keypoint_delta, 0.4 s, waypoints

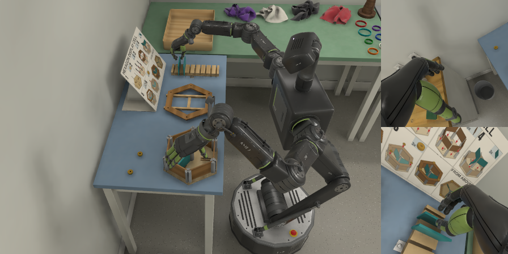R -105 1237 1654, 0 100 -1, -99 0 10, 16, tips 15 31 125, 24 62 126, 6 62 125, -10 40 66, -22 39 59. L -37 920 688, 1 100 0, 100 -1 9, 96, tips 15 12 123, 21 -106 124, 4 -106 125, -13 -107 122, -28 -104 102. Base. Camera 2207, -2 75 67, 100 3 0

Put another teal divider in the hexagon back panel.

R499530520504501502495500502t500500500i500501500m500500500r500500500l500500500 L500499500500501500500500500 B500500500
